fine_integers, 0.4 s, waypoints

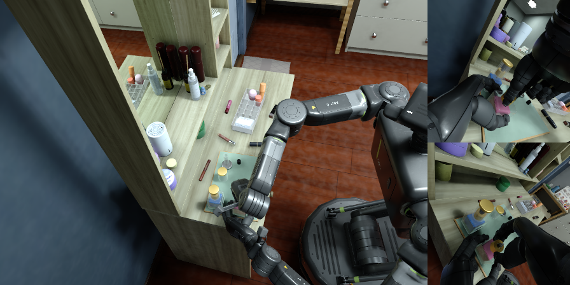R 549 22 88, 0 0 -100, 27 -96 0, 19, tips 8 31 123, 24 63 125, 7 66 126, -10 40 59, -21 40 53. L 549 27 55, -15 -93 -34, -99 15 0, 48, tips 15 -15 125, 24 -77 126, 6 -78 126, -10 -43 56, -22 -41 51. Base. Camera 534 505 1154, 8 -56 -82, -100 -2 -9
54910,2195,8777,31118,4228,-32,1874,775,3053,12333,2400,6276,12453,670,6577,12567,-981,4037,5895,-2112,4002,5340,54929,2676,5499,13243,-15481,9284,4761,1528,-1497,12463,2364,-7709,12567,556,-7806,12598,-1013,-4306,5620,-2237,-4139,5050,0,0,0

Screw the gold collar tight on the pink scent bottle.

54923,2230,8835,31366,628,-54,374,2061,5728,11406,2211,5278,12153,522,5071,11956,-984,4148,5686,-2131,4145,5109,54950,2706,5478,13407,-15419,9374,3213,1681,-3087,12264,2286,-6977,12467,526,-7160,12470,-1024,-4317,5610,-2208,-4143,5039,-6,-7,1
